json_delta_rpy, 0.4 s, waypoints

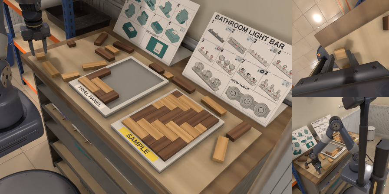R 345 274 46, 0 -1 -100, 97 -23 0, 42. Base. Camera -100 -798 741, 56 51 -65, 72 -69 8

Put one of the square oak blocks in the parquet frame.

{"arm": {"position": {"x": 0.1, "y": -0.1, "z": -12.6}, "rotation": {"roll": -0.1, "pitch": -0.4, "yaw": 0.5}}, "base": {"forward": 0.1, "left": 0.2, "turn_left": 0.0}}
